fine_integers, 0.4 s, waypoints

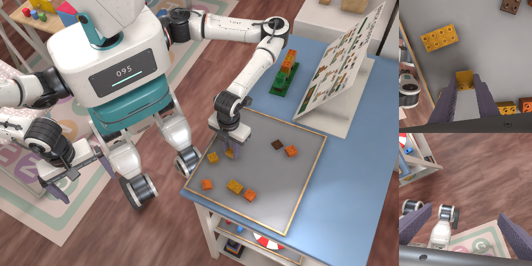R 370 -241 990, 0 0 -100, 0 -100 0, 128. L 404 200 811, 0 0 -100, 92 39 1, 30. Camera 932 -99 1829, -53 20 -82, 50 86 -11
36971,-24114,98975,-31413,11,-1,12800,40450,19960,81050,17373,26143,79,3026

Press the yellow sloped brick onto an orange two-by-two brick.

36950,-24070,98999,-31418,10,-9,12800,33264,33582,84920,16543,26673,56,0
